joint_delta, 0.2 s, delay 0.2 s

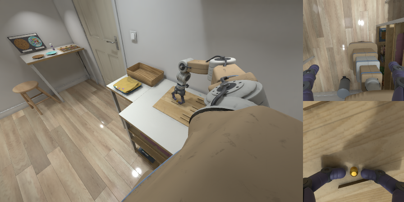R joints 48 77 -63 65 -73 -2 -87, 279 -631 4, 0 0 -100, -95 30 0, 24, tips 0 -21 130, 0 20 130. L joints 156 0 -136 82 -59 70 -106, 384 142 410, 0 0 -100, 0 -100 0, 126, tips 0 75 146, 0 -74 147. Torso joints 511. Base. Head -50 45. Camera 72 -66 583, 45 -54 -71, -77 -64 0

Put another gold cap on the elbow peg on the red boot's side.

R499499500499502500500490t500505500i500495500 L500499499499500501500500 B500500500 E501500
